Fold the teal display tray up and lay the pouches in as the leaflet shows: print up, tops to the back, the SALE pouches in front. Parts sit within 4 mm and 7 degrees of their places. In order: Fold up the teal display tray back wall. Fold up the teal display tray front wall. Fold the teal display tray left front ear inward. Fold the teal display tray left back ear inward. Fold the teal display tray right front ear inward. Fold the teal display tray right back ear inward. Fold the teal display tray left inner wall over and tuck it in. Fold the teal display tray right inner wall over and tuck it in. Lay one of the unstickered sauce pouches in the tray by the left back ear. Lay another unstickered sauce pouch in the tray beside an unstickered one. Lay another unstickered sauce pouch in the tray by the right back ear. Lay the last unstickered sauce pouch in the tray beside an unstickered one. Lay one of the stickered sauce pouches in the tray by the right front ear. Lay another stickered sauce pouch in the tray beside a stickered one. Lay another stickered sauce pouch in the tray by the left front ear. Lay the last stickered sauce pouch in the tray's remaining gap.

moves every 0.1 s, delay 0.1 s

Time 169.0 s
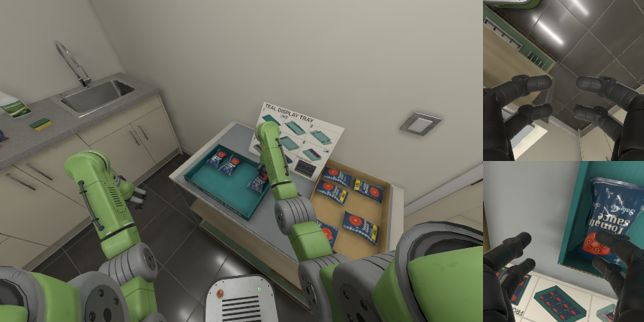C549 R539661366521598494407522530074t518455647i518545647m482545647r482455647e538617295 L390652323500600500400500491024t519520631i518480631m482480631r482519630e430618264

R569500481500475503500
R568500481499474504500
R568499481499474504500
R568499482499475503500
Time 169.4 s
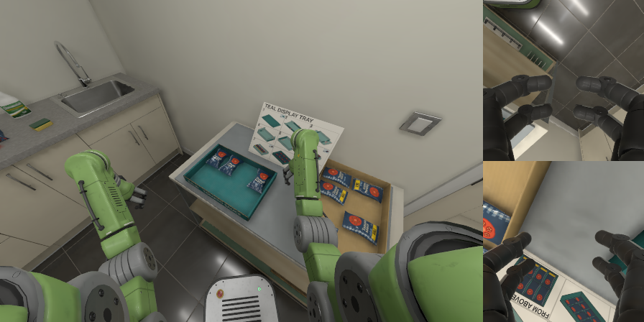C549 R568661358516599501401516494074t518455647i518545647m482545647r482455647e549621284 L390652323500600500400500491024t519520631i518480631m482480631r482519630e430618264

R568499483499475503500
R569499489498475503500
R568499497498474503500
R564500511498474503500
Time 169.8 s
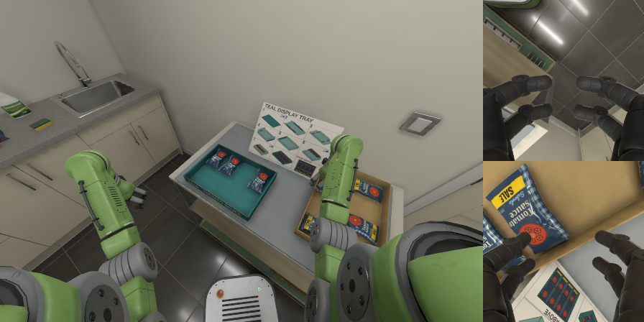C549 R597660352508600504410509458074t518455647i518545647m482545647r482455647e560619282 L390652323500600500400500491024t519520631i518480631m482480631r482519630e430618264

R558500524498475503500e540467535 Le500501501
R546501534498477502500
R532503539498480501500
R519504534499485500500
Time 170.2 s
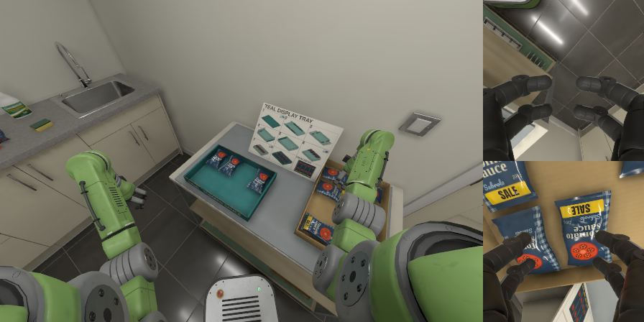C549 R621662360501600501431502428074t518455647i518545647m482545647r482455647e577607296 L390653323500600500400500491024t519520631i518480631m482480631r482519630e430619264

R509501525500490500500
R502500513501495499500
hold
hold
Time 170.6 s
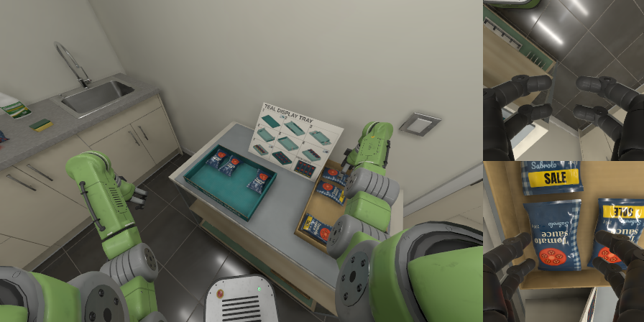C550 R627664371500600499444499417074t518455647i518545647m482545647r482455647e584597307 L390653323500600500400500491024t519520631i518480631m482480631r482519630e430619263

hold
hold
hold
R498500500
